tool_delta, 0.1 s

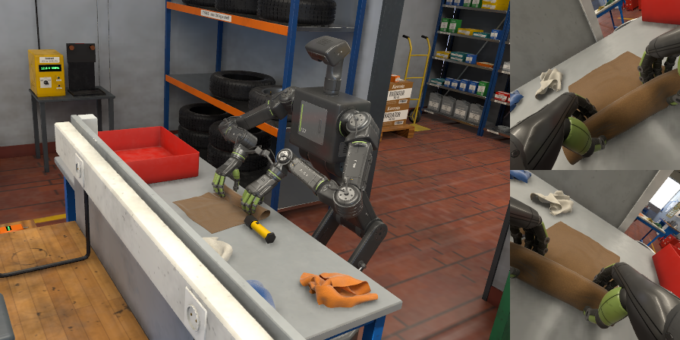R -41 796 1821, 8 98 -16, -79 -3 -61, 40, tips 15 21 124, 21 74 125, 4 77 125, -13 76 122, -27 72 110. L 51 795 1706, -12 98 13, 80 2 60, 38, tips 16 -22 124, 21 -74 125, 4 -75 125, -12 -75 122, -28 -71 109. Base. Camera 1670, 3 36 93, 100 -8 0

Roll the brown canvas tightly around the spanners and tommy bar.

R499503503508500502484t500509498i500496499m500495499r500499500l500500500 L499498503493500499485t500494499i500503500m500503500r500501500l500501500
